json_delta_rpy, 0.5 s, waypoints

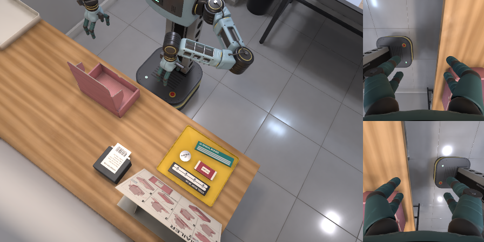R 383 -214 142, 0 0 -100, -100 0 0, 88, tips 18 -52 131, 19 52 131, -19 52 131, -19 -52 131. L 382 215 142, 0 0 -100, 100 0 0, 87, tips 19 52 131, 19 -52 131, -19 -52 131, -19 52 131. Base. Camera 972 566 1215, -37 -14 -92, -57 82 10

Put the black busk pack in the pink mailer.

{"right": {"position": {"x": -0.4, "y": -1.0, "z": -0.3}, "thumb": {"thumb_x": -0.4, "thumb_y": 0.1, "thumb_z": -0.2}, "index": {"index_x": 0.0, "index_y": -0.2, "index_z": -0.2}, "middle": {"middle_x": 0.0, "middle_y": -0.5, "middle_z": -0.2}, "ring": {"ring_x": 0.0, "ring_y": 0.3, "ring_z": -0.1}}, "left": {"position": {"x": -0.1, "y": -0.4, "z": 0.5}, "rotation": {"roll": 0.1, "pitch": -0.1, "yaw": 0.0}, "thumb": {"thumb_x": 0.0, "thumb_y": -0.2, "thumb_z": 0.0}, "index": {"index_x": 0.0, "index_y": -0.2, "index_z": 0.0}, "middle": {"middle_x": 0.0, "middle_y": -0.2, "middle_z": 0.0}, "ring": {"ring_x": 0.0, "ring_y": -0.3, "ring_z": 0.1}}, "base": {"forward": 5.6, "left": 28.6, "turn_left": 0.0}}
